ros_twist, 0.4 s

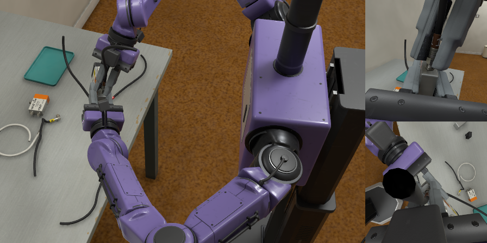R 484 34 1154, 32 40 -86, 94 -25 23, 16. L 506 3 1110, 31 -95 0, -92 -30 -26, 24. Camera 231 833 2049, 4 -63 -78, -99 -11 4

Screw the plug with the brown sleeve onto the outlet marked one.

right_twist: {linear: {x: -0.006, y: -0.002, z: 0.000}, angular: {x: -0.49, y: -0.14, z: 1.84}}
right_gripper: {position: 0.016}
left_twist: {linear: {x: 0.000, y: 0.000, z: 0.000}, angular: {x: 0.00, y: 0.00, z: 0.00}}
left_gripper: {position: 0.000}
